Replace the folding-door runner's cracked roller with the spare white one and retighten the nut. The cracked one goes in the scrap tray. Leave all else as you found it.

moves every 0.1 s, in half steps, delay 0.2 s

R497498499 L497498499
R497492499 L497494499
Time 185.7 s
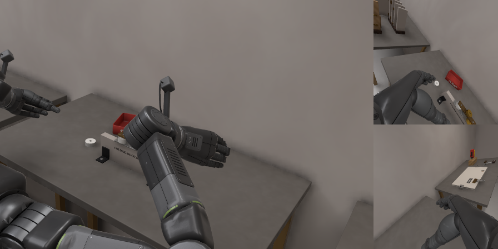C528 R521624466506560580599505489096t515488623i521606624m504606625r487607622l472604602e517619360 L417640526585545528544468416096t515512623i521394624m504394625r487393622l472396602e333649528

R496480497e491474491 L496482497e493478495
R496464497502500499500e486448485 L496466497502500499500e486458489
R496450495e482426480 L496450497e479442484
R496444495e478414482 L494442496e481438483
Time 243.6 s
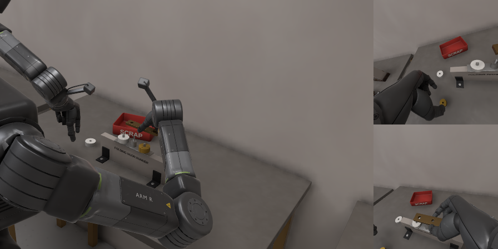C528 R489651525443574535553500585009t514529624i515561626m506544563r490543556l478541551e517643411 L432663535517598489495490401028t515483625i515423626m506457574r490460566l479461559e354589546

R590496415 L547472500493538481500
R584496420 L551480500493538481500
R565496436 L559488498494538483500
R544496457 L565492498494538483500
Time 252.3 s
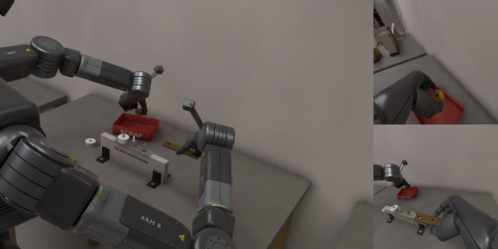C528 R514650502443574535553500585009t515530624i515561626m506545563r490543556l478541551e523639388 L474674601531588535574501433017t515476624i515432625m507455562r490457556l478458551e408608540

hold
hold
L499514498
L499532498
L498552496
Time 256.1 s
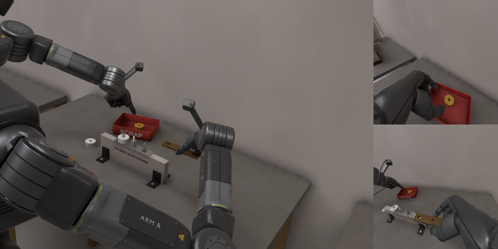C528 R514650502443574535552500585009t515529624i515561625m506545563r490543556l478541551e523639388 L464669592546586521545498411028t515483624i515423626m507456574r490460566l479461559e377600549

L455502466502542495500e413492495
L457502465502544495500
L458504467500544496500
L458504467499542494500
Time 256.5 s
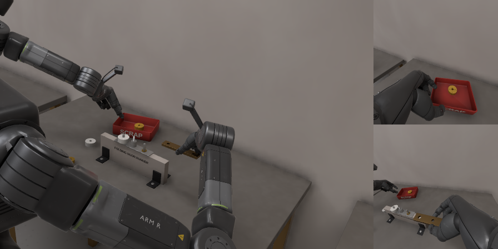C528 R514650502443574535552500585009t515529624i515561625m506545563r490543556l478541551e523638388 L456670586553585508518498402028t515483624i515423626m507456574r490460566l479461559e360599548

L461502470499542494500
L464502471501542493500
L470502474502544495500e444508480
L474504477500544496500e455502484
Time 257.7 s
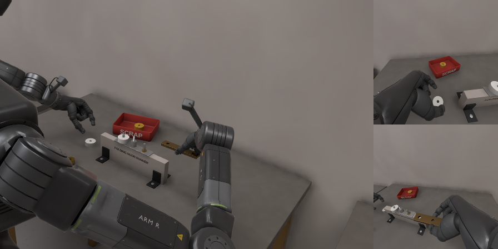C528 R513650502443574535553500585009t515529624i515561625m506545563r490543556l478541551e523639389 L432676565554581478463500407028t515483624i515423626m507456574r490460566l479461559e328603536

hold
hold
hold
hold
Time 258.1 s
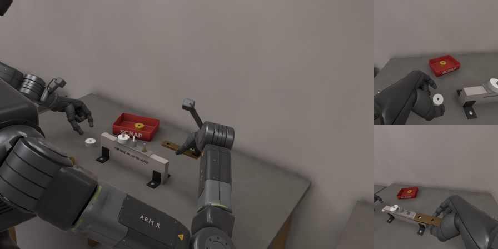C528 R513650502443574535553500585009t515529624i515561625m506545563r490543556l478541551e523639389 L432676565554581478463500407028t515483624i515423626m507456574r490460566l479461559e328603537

L501498497
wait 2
L509516505
L515534508500502500500
L518544509
L512540507e520528508
L507536505e510534502
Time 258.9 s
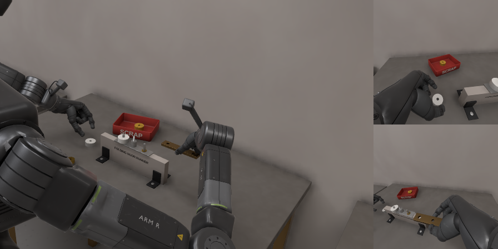C528 R513650502443574535553500585009t515529624i515561625m506545563r490543556l478541551e523639389 L434681566554581478462500407028t515483624i515423626m507456574r490460566l479461559e332605539

L503532501
L502530499
L501524497
L501516497
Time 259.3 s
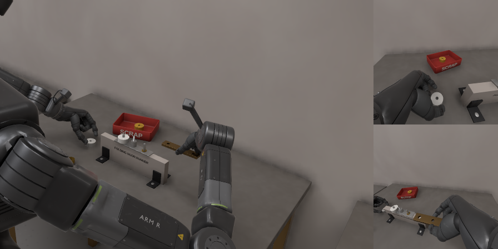C528 R513651502443574535553500585009t515529624i515561625m506545563r490543556l478541551e523639389 L435688567554581477462499407028t515483624i515423626m507456574r490460566l479461559e334611539

L499506498
hold
hold
Lt500497500i500504500
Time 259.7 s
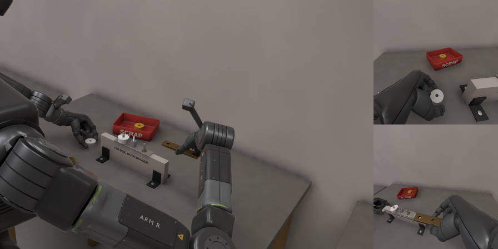C528 R513650502443574535553500585009t515529624i515561625m506545563r490543556l478541551e523639389 L435691567554581477462500407028t515483625i515423626m507456574r490460566l479461559e335612539

Lt500495500i500506500
Lt500495500
Lt500495500i500506500
Lt500496500i500506500
Lt500496500i500506500
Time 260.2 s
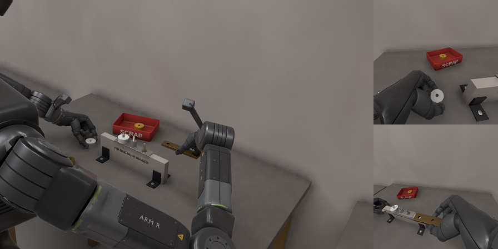C528 R513650502443574535553500585009t515529624i515561625m506545563r490543556l478541551e523639389 L435691567554581478462500407021t516479625i515428626m507456574r490460566l479461559e335612539

Lt500498499i500504499
Lt500493499i501508498m500500498r500500499l500500499
Lt500488497i501512496m500500497r500500497l500500497
Li501511497m500500497l501500497
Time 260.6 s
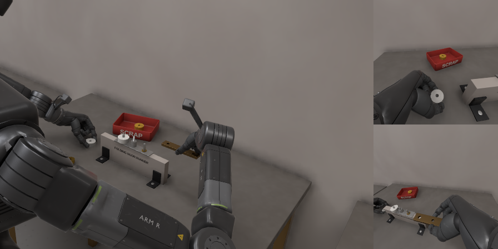C528 R513650502443574535553500585009t515529624i515561625m506545563r490543556l478541551e523639389 L435691567554581478462500407018t515478624i515432626m507456574r490460566l479461559e335612539

L499494498t500492499i500506499m500500497r500500497
L500480500t500494499i500504499m500500497r500500497l501499498e491498495
L500460500t500497500i500503500m500500497l500500498e483490493
L501432497t500498500i500503500m500500497r500500497l500500498
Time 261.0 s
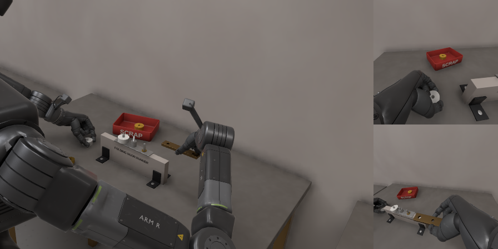C528 R513650502443574535553500585009t515529624i515561625m506545563r490543556l478541551e523639389 L435690567554581478462499407009t515471623i516437624m507456570r490460562l479461556e334612539

L501408497t500496499i501505499m500500497r500499498l500500498
L500410496t500499501i500500501m499500507r500500506l500500505
L501444497t500498501i500501501
L500482496
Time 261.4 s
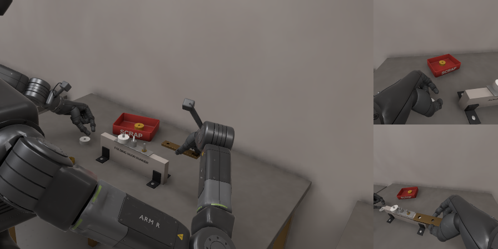C528 R513650502443574535552500585009t515529624i515561625m506545563r490543556l478541551e523639389 L435676567554581478462500407004t516468623i516441624m507457568r490460561l479461555e330606537

Lt499496500i500504500
Lt499495500i500504500
Li500504500
Lt500496500i500504500
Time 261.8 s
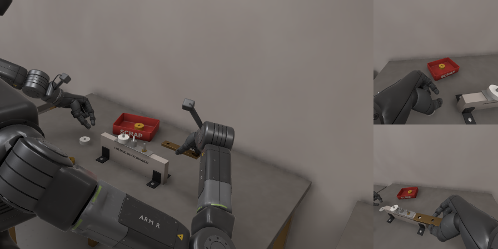C528 R513650502443574535553500585009t515529624i515561625m506545563r490543556l478541551e523639389 L435674567554581478462500407001t515465624i516443625m506456575r490460566l479461560e329606537

Lt500495500i500505500
L499498498t500504500i499495500
L496504500t500511500i499488500
L490512503t500517500i499482500
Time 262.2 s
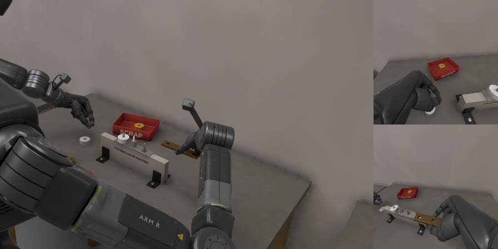C528 R513650502443574535552500585009t515529624i515561625m506545563r490543556l478541551e523639389 L435674567554581478462500407000t515461624i516446626m506456575r490460566l479461560e329606537

L487516504t500518500i499481500
L487516504
L488516503
L488518503
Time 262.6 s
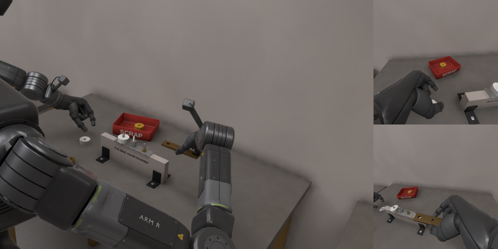C528 R513650502443574535553500585009t515529624i515561625m506545563r490543556l478541551e523639389 L433676568554581478462500407025t515481625i515425626m506456575r490460566l479461560e329606537

L490516503
L490516503
L490518503
L492520502
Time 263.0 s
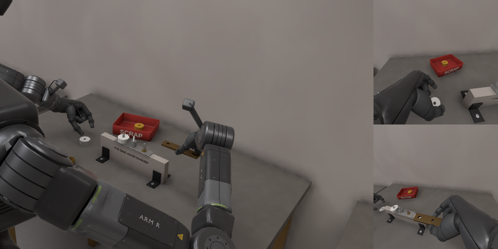C528 R513650502443574535553500585009t515529624i515561625m506545563r490543556l478541551e523639389 L431680569554581478462500407029t515483624i515423626m506456575r490460566l479461560e328607536

L496522500
L496526500
L497528499
L499528498
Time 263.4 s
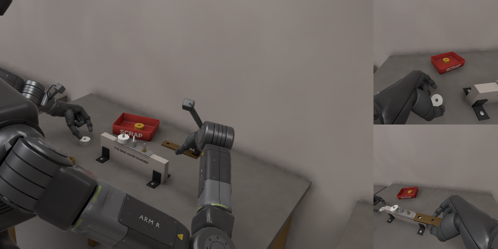C528 R513650502443574535553500585009t515529624i515561625m506545563r490543556l478541551e523639389 L430685569554581477462499407029t515483624i515423626m506456575r490460566l479461560e329609537

L501526497
L499522498
L499514498
hold
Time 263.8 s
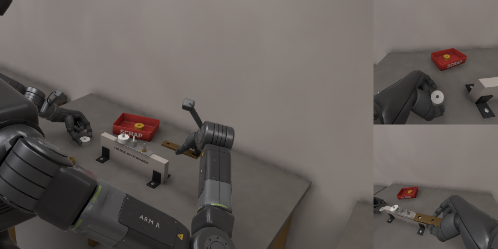C528 R513650502443574535553500585009t515529624i515561625m506545563r490543556l478541551e523639389 L430690570554581477462499407029t515483624i515423626m506456575r490460566l479461560e330612537

hold
L499496498t500498500i500501500
L497494499t500493499i500507499m500500499r500500499l500500499
Lt501487498i501512498m500500497r500500497l500500497
L499492498t501485497i502515497l501500497
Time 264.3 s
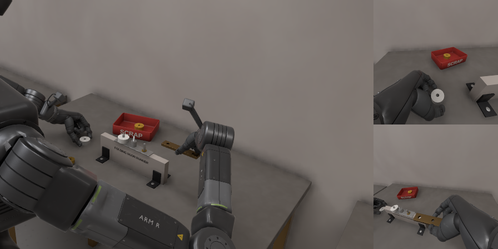C528 R513650502443574535553500585009t515529624i515561625m506545563r490543556l478541551e523639389 L429691569554581477462500407028t515483624i515423626m506456575r490460566l479461560e330612537

L501482497t500501501i500499501m500500501r500500501l500500501
L501464497t500501501i500500501m500500502r500500502
L499438498t500498500i500503500m500500499r500499499l500500499
L499416498t500494499i500507499m500500497r500500497
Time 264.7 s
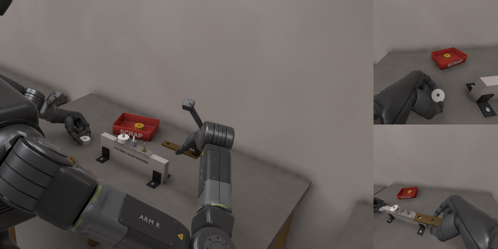C528 R513650502443574535553500585009t515529624i515561625m506545563r490543556l478541551e523639389 L429689570554581478462500407018t515476624i516429625m506457573r490460565l479461558e329610537

L501394497t500493499i500507499r500500497
L505384493t499500501i499500501m500500503r500500502l500500502
L512402488500500500500t499499501i499502501r500500503
L511444490t500498501i500503501
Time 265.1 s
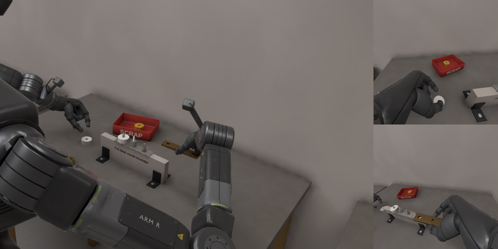C528 R513650502443574535552500585009t515529624i515561625m506545563r490543556l478541551e523639389 L429673570554581478463500407010t515471623i516435625m506457571r490460563l479461557e324604534

L506480495t500495500i500506500
Lt500495500i500507500
Lt500495500i500507500
Lt500495500i501507500
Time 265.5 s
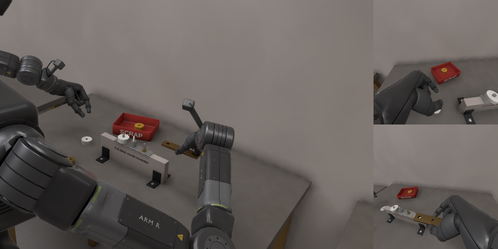C528 R513650502443574535553500585009t515529624i515561625m506545563r490543556l478541551e523639389 L431663569554581478463500407006t515469624i516438626m506457574r490460566l478461559e323603533

Lt500495500i501507500
Lt500495500i501506499
L501502497t500502500i500497500
L501514497t500509500i499488500
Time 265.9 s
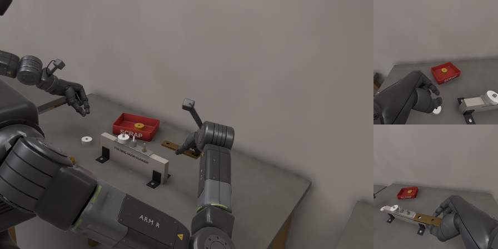C528 R513650502443574535552500585009t515529624i515561625m506545563r490543556l478541551e523639389 L431663569554581478463500407000t515463625i516446626m506457575r490460566l478461559e323603533

L502526499t500515500i498482500
L500536500t500517500i499480500
L501538502t500513500
L501540502
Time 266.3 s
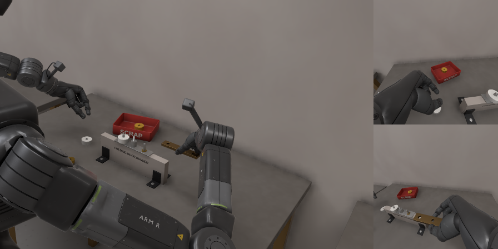C528 R513650502443574535553500585009t515529624i515561625m506545563r490543556l478541551e523639389 L431667569554581478463500407012t515473625i515434626m506456575r490460566l478461559e324604534

L501538502
L500540500
L502538499
L503538501
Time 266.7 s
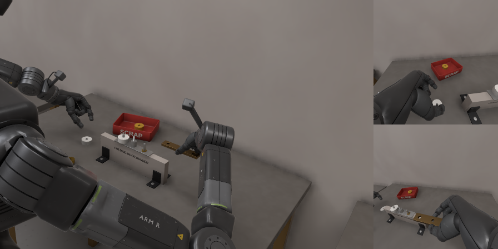C528 R513650502443574535553500585009t515529624i515561625m506545563r490543556l478541551e523639389 L431675569554581478462500407028t515483625i515424626m506456575r490460566l478461559e327606536

L501534502
L500532500
L499528498
L499528498
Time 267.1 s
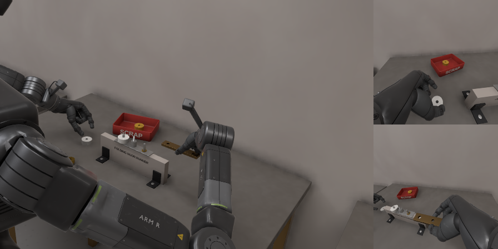C528 R513650502443574535553500585009t515529624i515561625m506545563r490543556l478541551e523639389 L431682570554581478462500407028t515483625i515424626m506456575r490460566l478461559e329609537

L501526497
L501526497
L501522497
L499514498
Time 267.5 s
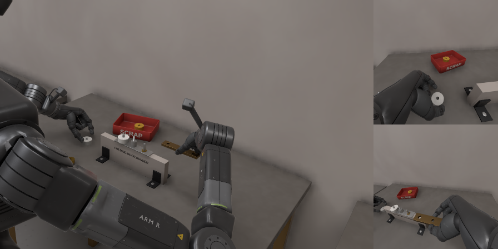C528 R513650502443574535553500585009t515529624i515561625m506545563r490543556l478541551e523639389 L431688570554581478462500407028t515483625i515424626m506456575r490460566l478461559e331612537

hold
hold
hold
Lt500495500i500505500
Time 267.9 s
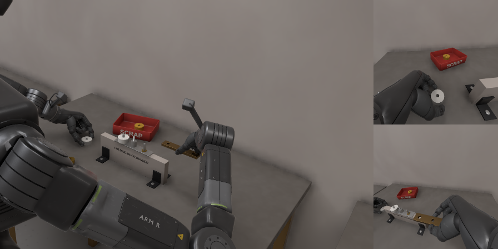C528 R513650502443574535553500585009t515529624i515561625m506545563r490543556l478541551e523639389 L431691570554581478462500407028t515483625i515424626m506456575r490460566l478461559e331613537

Lt500494500i500506500
Lt500494500i500506500
Lt500495500i500507500
Lt500495500i500507500
Lt500500499i500503499
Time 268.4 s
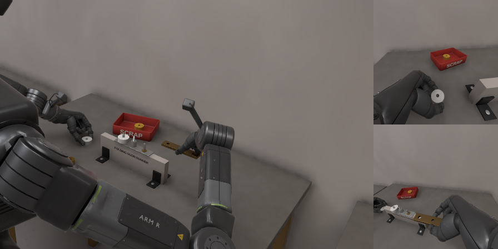C528 R513650502443574535553500585009t515529624i515561625m506545563r490543556l478541551e523639389 L431691570554581478462500407018t515477625i516430626m506457575r490460566l478461559e331613537

Lt500493498i500507498m500500499
Lt501487497i501512496m500500497r500500497l501500498
Lt502482496i502516496
Lm500500497r500500497l501499497
Lm500500497r500500497
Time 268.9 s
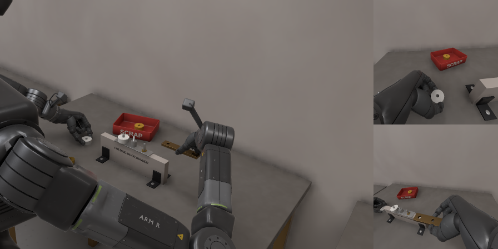C528 R513650502443574535553500585009t515529624i515561625m506545563r490543556l478541551e523639389 L431691570554581478463500407016t515476624i515433625m506456572r490460564l479461558e331613537

Lt501484496m500500497r500500497l500500498
Li502516495m500500497r500500497l500500498
hold
Rt502514496i502487496 Lm500500497r500499497l500499498
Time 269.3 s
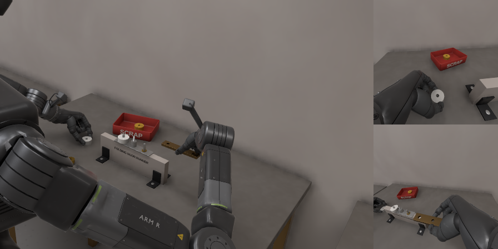C528 R513650502443574535553500585009t515529624i515561625m506545563r490543556l478541551e523639389 L431691570554581478463500407016t515475624i515432626m506456569r490460560l479460555e331613537

hold
Lm500500497l500499498
Lm500500497r499499498l500499498
L501492497
L501482497
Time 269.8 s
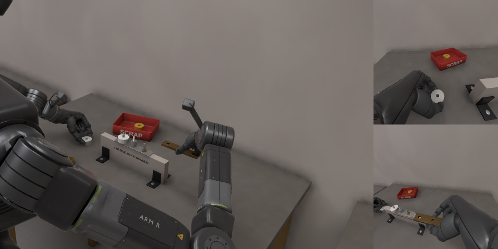C528 R513650502443574535553500585009t515529624i515561626m506545563r490543556l478541551e523639389 L431691570554581478463500407016t515475624i515433625m506456565r490459558l478459552e331613537

L499472498m500499499r500498499
L499466498
L499452498
L499430498
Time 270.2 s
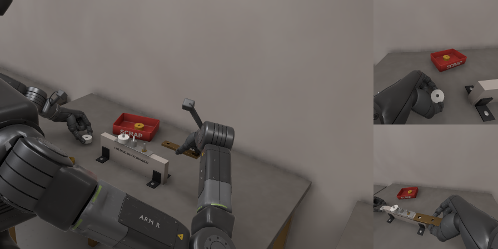C528 R513650502443574535553500585009t515529624i515561626m506545563r490543556l478541551e523639389 L431688570554581478463500407016t515475624i515433625m506456563r490457556l478458551e330611537

L501406497
L502398495
L509398491
L521400483
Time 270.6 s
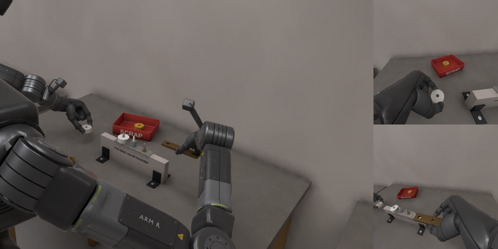C528 R513650502443574535552500585009t515529624i515561626m506545563r490543556l478541551e523639389 L431674570554581478463500407016t515475624i515433625m506455563r490457556l478458551e326605535

L534414475500508500500
L550434465500520500500
L565456455500532500500
L583472447500540500500e557498535
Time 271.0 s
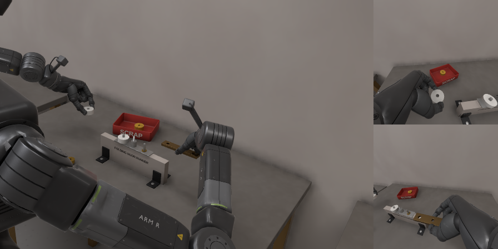C528 R513650502443574535552500585009t515529624i515561626m506545563r490543556l478541551e523639389 L435657567554581477460500408016t515475624i515433625m506455563r490457556l478458551e326603535

L594484437500542500500e575496542
L601490434499542498500
L604494430499542498500
L605492428500542500500
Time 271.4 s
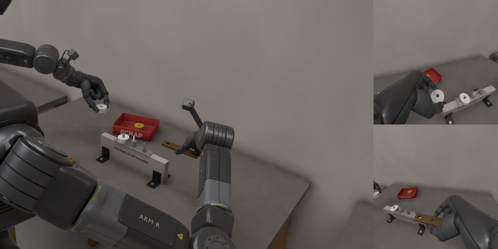C528 R513650502443574535553500585009t515529624i515561626m506545563r490543556l478541551e523639389 L451652556546581464439500421016t515475624i515433625m506455563r490457556l478458551e338602542

L601494429502542499500
L593496435502540499500
L583510442499534498500e594510515
L576530446500522500500e588516509
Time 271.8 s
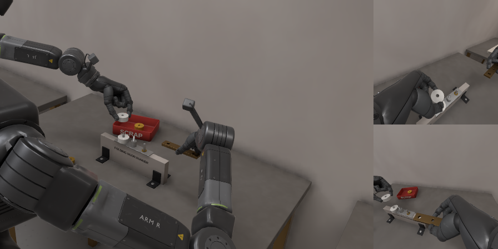C528 R514650502443574535553500585009t515529624i515561626m506545563r490543556l478541551e523639389 L470652543534581452419500441016t515475624i515433625m506455563r490457556l478458551e358604548

L559546456500512500500e571520504
L540548468
L519536484
hold
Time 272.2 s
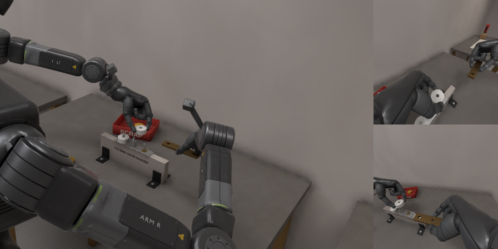C528 R514651502443574535553500585009t515529624i515561626m506545563r490543556l478541551e523639389 L483658533527581448412499453016t515475624i515433625m506455563r490457556l478458551e371607549

hold
hold
L499498498
L499500498
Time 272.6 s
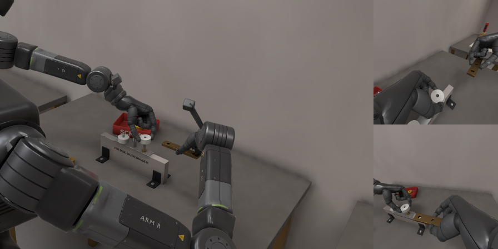C528 R514650502443574535553500585009t515529624i515561626m506545563r490543556l478541551e523639389 L485661532527581448412500453016t515475624i515433625m506455563r490457556l478458551e373608549

L499506498502500499500
L499510498
L499512498
L499514498
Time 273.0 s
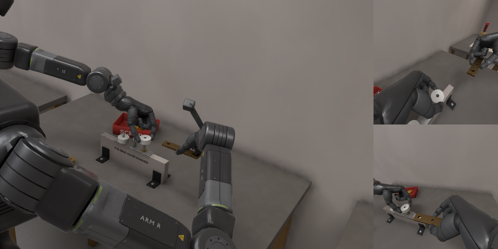C528 R514650502443574535553500585009t515529624i515561626m506545563r490543556l478541551e523639389 L485662532528581448412500453016t515475624i515433625m506455563r490457556l478458551e373609549

L499518498
L499522498
L499524498
L499524498
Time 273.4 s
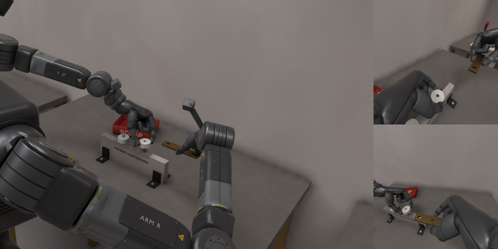C528 R514650502443574535553500585009t515529624i515561626m506545563r490543556l478541551e523639389 L485666532528581448412500453016t515476624i515433625m506455563r490457556l478458551e373611548

L499516498
hold
hold
Lt501489498i502510498
